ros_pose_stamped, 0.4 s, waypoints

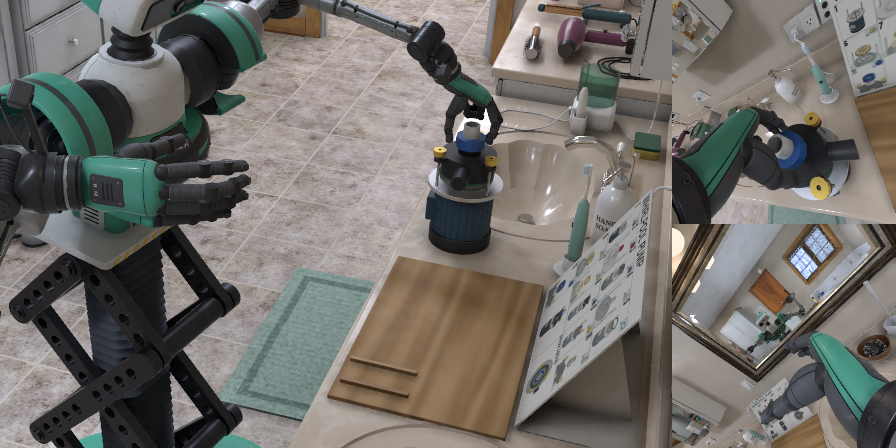R 425 -334 585, 31 95 -4, 95 -31 6, 96, tips 15 -12 123, 21 106 124, 4 106 125, -13 107 122, -28 104 102. L 401 568 243, -1 0 -100, -83 -56 1, 65, tips 15 -7 125, 24 -86 125, 7 -86 125, -10 -39 65, -22 -39 59. Base. Camera 1015 -1106 1077, -41 75 -51, 87 50 4
right_pose: {position: {x: 0.4255, y: -0.3338, z: 0.5850}, orientation: {x: -0.570, y: -0.443, z: -0.573, w: 0.389}}
right_gripper: {position: 0.0960}
right_thumb: {thumb_x: 0.0150, thumb_y: -0.0120, thumb_z: 0.1231}
right_index: {index_x: 0.0211, index_y: 0.1056, index_z: 0.1242}
right_middle: {middle_x: 0.0040, middle_y: 0.1063, middle_z: 0.1253}
right_ring: {ring_x: -0.0125, ring_y: 0.1067, ring_z: 0.1216}
right_little: {little_x: -0.0281, little_y: 0.1044, little_z: 0.1022}
left_pose: {position: {x: 0.4009, y: 0.5684, z: 0.2426}, orientation: {x: 0.883, y: -0.469, z: -0.002, w: 0.002}}
left_gripper: {position: 0.0646}
left_thumb: {thumb_x: 0.0153, thumb_y: -0.0068, thumb_z: 0.1246}
left_index: {index_x: 0.0240, index_y: -0.0863, index_z: 0.1254}
left_middle: {middle_x: 0.0066, middle_y: -0.0865, middle_z: 0.1254}
left_ring: {ring_x: -0.0099, ring_y: -0.0393, ring_z: 0.0647}
left_little: {little_x: -0.0216, little_y: -0.0389, little_z: 0.0591}
base: {forward: 0.0000, left: 0.0000, turn_left: 0.000}

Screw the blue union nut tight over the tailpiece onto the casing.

right_pose: {position: {x: 0.4258, y: -0.3338, z: 0.5849}, orientation: {x: -0.570, y: -0.443, z: -0.572, w: 0.389}}
left_pose: {position: {x: 0.4036, y: 0.5700, z: 0.2437}, orientation: {x: 0.999, y: -0.043, z: -0.002, w: -0.001}}
left_gripper: {position: 0.0647}
left_thumb: {thumb_x: 0.0151, thumb_y: -0.0069, thumb_z: 0.1246}
left_index: {index_x: 0.0232, index_y: -0.0864, index_z: 0.1254}
left_middle: {middle_x: 0.0065, middle_y: -0.0868, middle_z: 0.1254}
left_ring: {ring_x: -0.0099, ring_y: -0.0403, ring_z: 0.0657}
left_little: {little_x: -0.0214, little_y: -0.0387, little_z: 0.0598}
base: {forward: -0.0001, left: 0.0001, turn_left: 0.000}
